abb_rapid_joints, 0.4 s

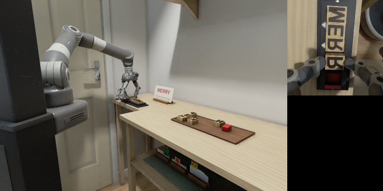R joints -37 58 -61 82 16 85 160, 664 -29 51, -11 -14 -98, -85 52 2, 35, tips 0 -31 175, 30 96 176, 0 27 178, -30 98 176. Torso joints 637. Base. Camera -418 -599 306, 90 40 -20, 40 -92 -2
MoveAbsJ [-36.7,57.8,-60.9,82.4,16.2,85.4,159.8], vmax, fine, tool0;
g_MoveTo 34.7;
Set_thumb [0.0,-30.5,175.2];
Set_index [30.3,95.7,175.6];
Set_middle [0.0,27.4,177.5];
Set_ring [-30.3,97.5,175.5];
Set_torso [637.3];
Set_base [0.0,0.0,0.0];

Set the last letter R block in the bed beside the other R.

MoveAbsJ [-36.7,58.5,-60.8,83.3,17.7,84.0,159.6], vmax, fine, tool0;
g_MoveTo 19.8;
Set_thumb [0.0,-21.3,172.5];
Set_index [30.3,95.9,175.5];
Set_middle [0.0,13.2,173.0];
Set_ring [-30.3,97.2,175.7];
